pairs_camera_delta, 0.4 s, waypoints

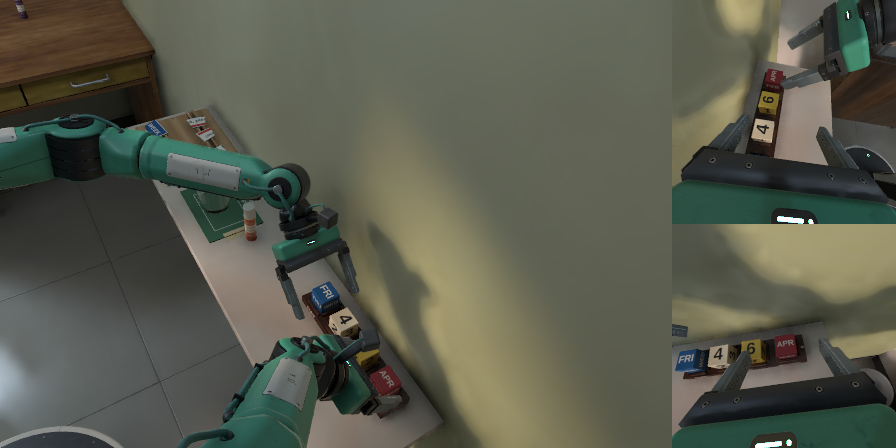R 61 241 851, 56 23 80, 52 65 -55, 100. L -17 130 918, 32 94 14, -85 35 -39, 100. Camera 894, 7 -67 -74

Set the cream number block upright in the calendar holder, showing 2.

R: position x=-42 y=-2 z=-43 rotation rx=+0.7 ry=+0.0 rz=+0.6 | L: position x=+0 y=+0 z=-1 rotation rx=-0.1 ry=+0.3 rz=-0.1
